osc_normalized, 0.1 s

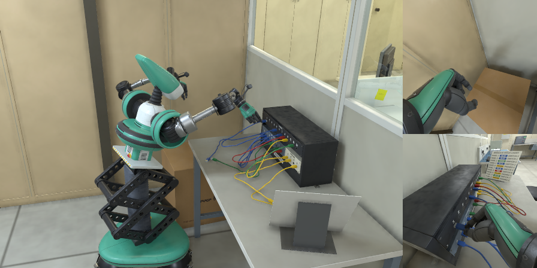R 669 -222 950, 61 -20 -77, -31 -95 1, 0, tips 16 39 126, 18 52 126, 6 44 74, -10 40 66, -22 39 59. L 490 345 962, 14 -17 -98, -76 -65 0, 14, tips 15 -27 124, 15 -68 126, 6 -43 74, -10 -40 66, -21 -39 59. Base. Camera -694 -1769 1776, 48 77 -41, 85 -53 0

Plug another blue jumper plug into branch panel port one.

[0.007, -0.004, -0.012, 0.000, 0.000, 0.000, 1.00, -0.009, -0.039, 0.022, -0.013, 0.032, 0.021, 0.000, 0.000, 0.000, 0.000, 0.000, 0.000, 0.000, 0.000, 0.000, 0.000, 0.000, 0.000, 0.000, 0.000, 0.000, 0.71, 0.000, 0.000, 0.000, 0.000, 0.000, 0.000, 0.000, 0.000, 0.000, 0.000, 0.000, 0.000, 0.000, 0.000, 0.000, 0.000, 0.000, 0.000]
